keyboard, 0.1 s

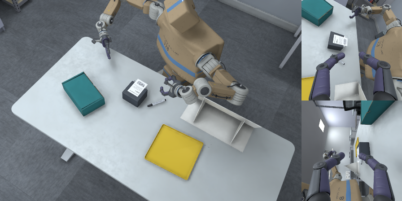R -189 1457 1231, 28 6 -96, -2 100 6, 35, tips 0 -26 146, 0 25 147. L 143 1286 897, -41 61 68, 46 -50 73, 35, tips 0 26 146, 0 -25 147. Base. Camera 1602, 5 85 52, 100 -5 0

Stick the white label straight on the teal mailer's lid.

R> x1 L> d1 x1 B -18 24 0.0
